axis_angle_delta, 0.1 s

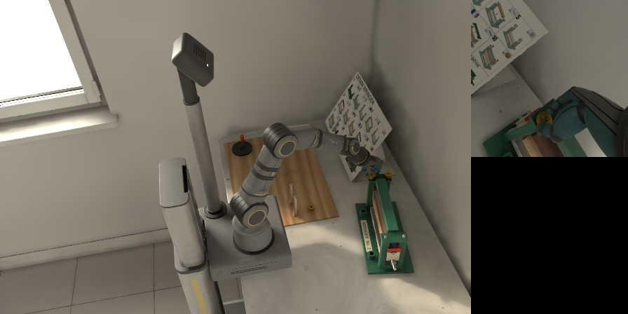R 537 165 936, 0 0 -100, 99 12 0, 10, tips 14 24 104, 13 55 105, 5 37 52. Base. Camera 13 -1085 2283, 2 74 -67, 98 -13 -12

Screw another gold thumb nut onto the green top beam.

position: 0.0 0.1 0.3; rotation: -0.06 0.14 -0.99 0.5; gripper: 0.0; thumb: -0.2 0.0 0.0; index: 0.1 0.0 0.0; middle: 0.0 0.0 0.0
base: 0.0 0.0 0.0
